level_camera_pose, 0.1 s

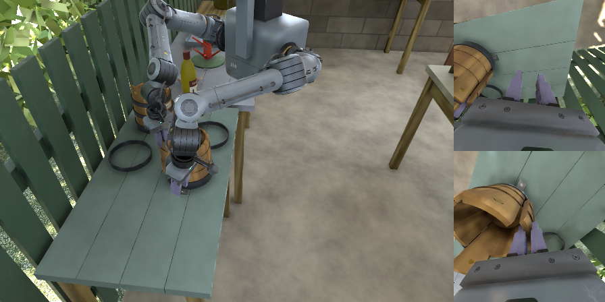R -246 751 906, 0 100 0, -78 0 -62, 13. L -148 706 641, -19 98 9, -45 0 -89, 30. Base. Camera 970, 0 66 75, 100 1 0
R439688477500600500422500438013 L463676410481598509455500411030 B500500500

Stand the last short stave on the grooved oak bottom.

R440688478500600500421500438000 L463676410481598510455500411030
